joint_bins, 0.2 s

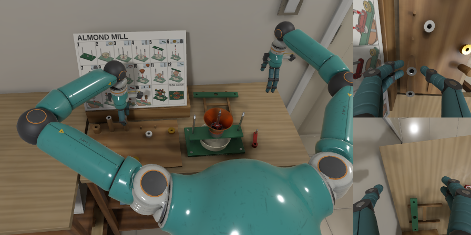R joints 117 62 -78 62 99 -94 -150, 643 -290 115, -1 1 -100, -100 6 1, 122, tips 0 -71 145, 12 69 147, -12 69 147. L joints 125 92 -95 108 -76 82 -139, 486 333 89, 0 0 -100, -100 0 0, 33, tips 0 26 145, 12 -25 147, -12 -25 146. Torso joints 368. Base. Camera -191 207 890, 63 -8 -77, -9 -100 2

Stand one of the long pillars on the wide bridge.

118 126 129 128 125 134 128 247 128 128 128 128 128 128 128 128 128 124 126 126 127 127 124 128 68 128 128 128 128 128 128 128 128 128 133 128 128 128
